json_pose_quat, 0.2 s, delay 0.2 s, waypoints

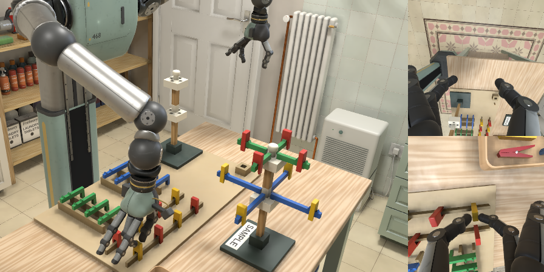R 641 -413 71, 0 -12 -99, 1 -99 12, 11, tips 0 -17 143, 23 100 132, 0 12 144, -23 101 130. L 479 403 295, -1 0 -100, 100 0 -1, 71, tips 0 46 145, 23 -103 129, 0 -43 147, -23 -102 129. Base. Camera 1214 -1026 795, -49 74 -46, 82 57 6
{"right": {"position": [0.641, -0.413, 0.071], "rotation": [0.060, 0.998, 0.003, -0.001], "gripper": 0.011, "thumb": [0.000, -0.017, 0.143], "index": [0.023, 0.100, 0.132], "middle": [0.000, 0.012, 0.144], "ring": [-0.023, 0.101, 0.130]}, "left": {"position": [0.479, 0.403, 0.295], "rotation": [0.002, -0.707, -0.708, 0.004], "gripper": 0.071, "thumb": [0.000, 0.046, 0.145], "index": [0.023, -0.103, 0.129], "middle": [0.000, -0.043, 0.147], "ring": [-0.023, -0.102, 0.129]}, "base": [0.000, 0.000, 0.000]}

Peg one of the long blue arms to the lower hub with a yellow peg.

{"right": {"position": [0.641, -0.413, 0.063], "rotation": [0.061, 0.998, 0.000, -0.003], "gripper": 0.024, "thumb": [0.000, -0.022, 0.144], "index": [0.023, 0.103, 0.128], "middle": [0.000, 0.020, 0.147], "ring": [-0.023, 0.103, 0.129]}, "left": {"position": [0.479, 0.402, 0.296], "gripper": 0.072, "thumb": [0.000, 0.046, 0.144], "index": [0.023, -0.102, 0.129]}}
